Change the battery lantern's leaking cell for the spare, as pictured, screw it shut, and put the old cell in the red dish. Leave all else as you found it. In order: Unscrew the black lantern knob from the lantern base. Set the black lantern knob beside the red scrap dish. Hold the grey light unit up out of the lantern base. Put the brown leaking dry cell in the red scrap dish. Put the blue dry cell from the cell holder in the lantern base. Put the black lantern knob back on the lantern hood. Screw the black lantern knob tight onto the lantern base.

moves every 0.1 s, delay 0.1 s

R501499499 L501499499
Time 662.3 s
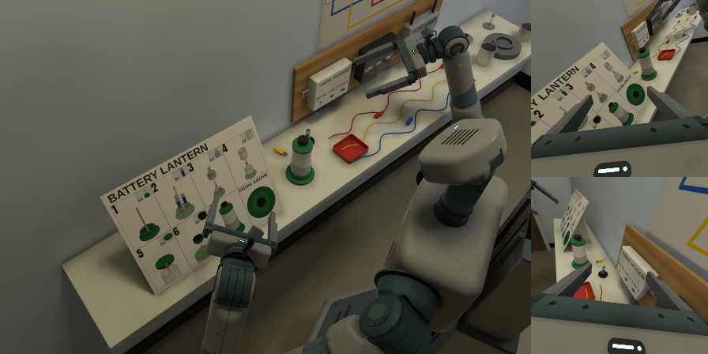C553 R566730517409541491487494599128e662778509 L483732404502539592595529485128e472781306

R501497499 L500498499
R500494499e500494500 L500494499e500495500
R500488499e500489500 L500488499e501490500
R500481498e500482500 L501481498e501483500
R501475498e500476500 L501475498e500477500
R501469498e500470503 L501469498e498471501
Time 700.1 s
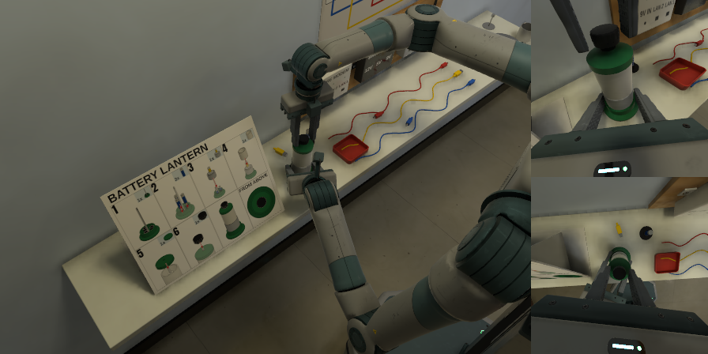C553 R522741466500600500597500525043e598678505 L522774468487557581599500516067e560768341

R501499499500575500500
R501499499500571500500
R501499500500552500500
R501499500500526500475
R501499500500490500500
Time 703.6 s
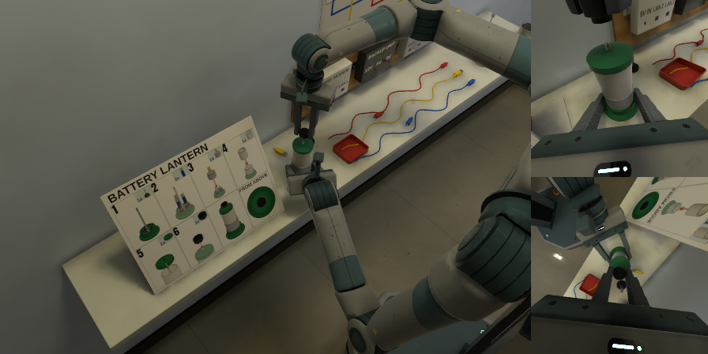C553 R522734466500600500413501550029e597670506 L522774468487557581599500516067e560768341

R501499499500554500500 L501499500500500500513
R501499499500556500500
R501499500500556500500 L501498500
R501499500501556500500 L501492500
R502499500501554500500 L500486500
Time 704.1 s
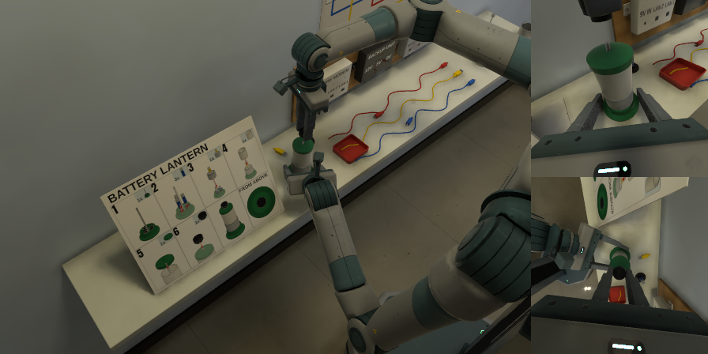C553 R522734466500600499479501598029e597670506 L522773469487557581599500516080e560768341

R508499500501541500500 L500481500
R516500500500528501500 L500482501
R531501502500520501500 L501487501
R545501503500520500500 L501492501500500500468
R556502504499522500500
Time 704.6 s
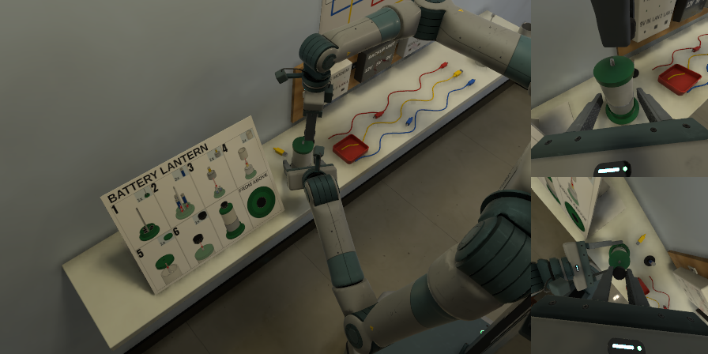C553 R530735466499600500516500599029e603671510 L522768469487557581599500516073e558767344

R560502504499524499500
R561506503499524499500 L501499499
R559511503500524499500
R552524502500524499500
R543538502500523499500 L501498499
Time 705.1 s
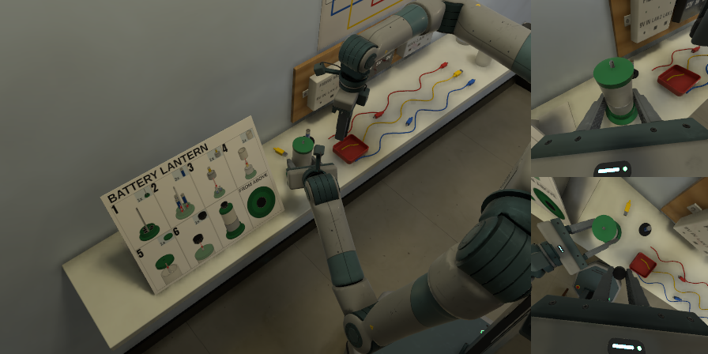C553 R555740468499600500551500586029e620675521 L522767469487558581599500516059e558767344

R529553501499521499500 L501494499
R516562500500517499500e513536500 L500487500
R507567499500514499500 L500476500
R502565499500512500500 L500465499
R501555499500510501500 L500453499
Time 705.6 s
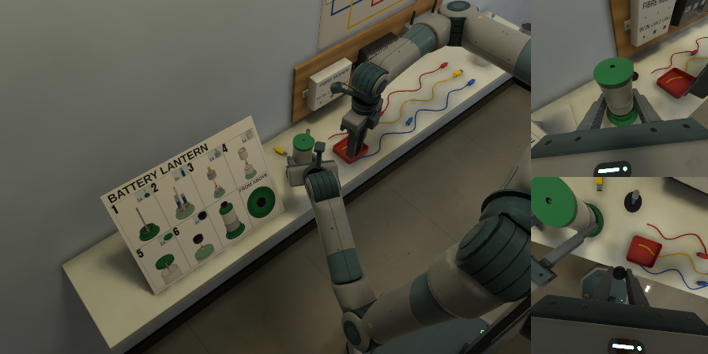C553 R560762468501600499568500574029e626689521 L522762469487558581599500516059e556767346

R501542499500507501500 L501443499
R501530500 L501436500e475485533
R501522500 L500436498e474482535
R501517499 L495443489
R500512499 L489454478
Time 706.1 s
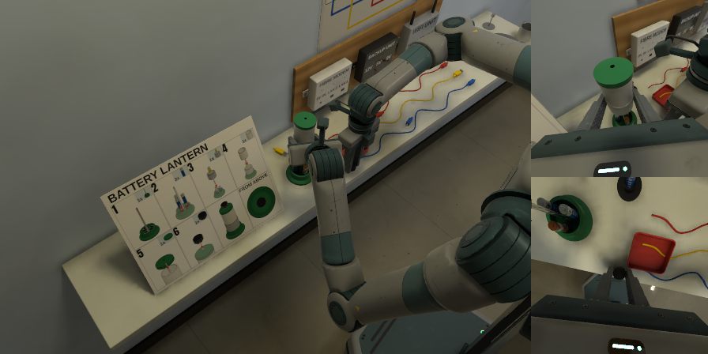C553 R560776469500600499572500569029e627698519 L521739468487557581599500516059e546761357

L481472463
R500502499501500500521 L474487451
L469498443e484500451
L468502440e487500445
L469503441e490499445
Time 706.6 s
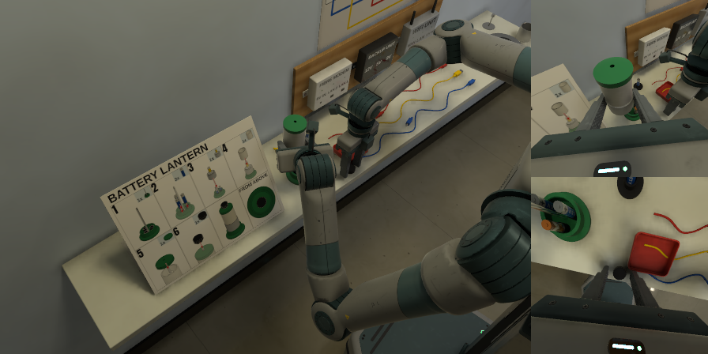C553 R560778468500600500572500569050e627699519 L511732450487557581599500516059e538759344

R501498499 L471503446e491497448
R500490500501500502500 L477502457
R499480500503500504500 L484501470
R493464500507499508500 L492500484
R486452498511498512500e488472503
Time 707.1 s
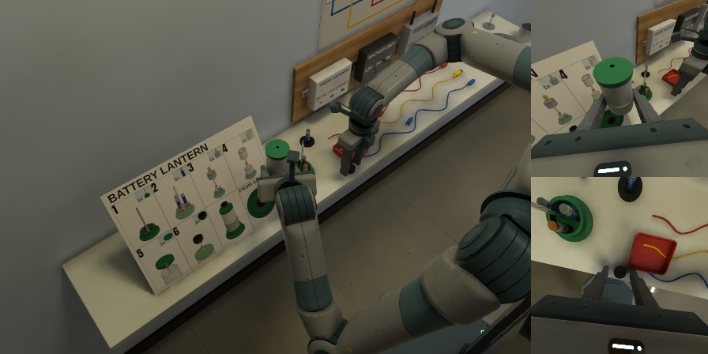C553 R559771468495600504572501570050e627697520 L502734434487557581599500516059e535758328

R474451493514497515500e476474496
R463458488516497517497e466479489
R455470484517497518500
R450479482518496519491
R449486482518496519500
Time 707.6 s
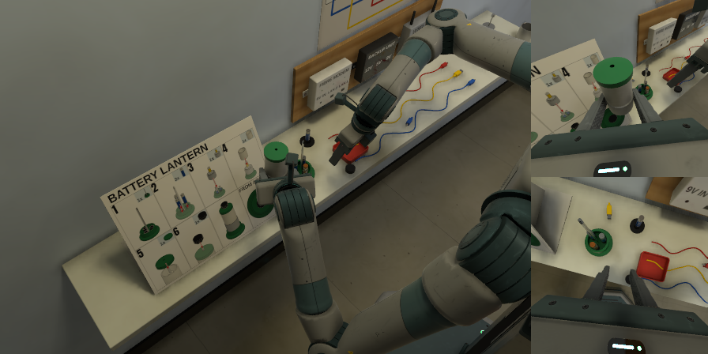C553 R545758464474594523569501573039e615689515 L502734434487558581599500516059e535758328

R452491483516496517497 L501498499
R462495486513498514500
R474497491509499510500
R487498495505499506500
R495499498
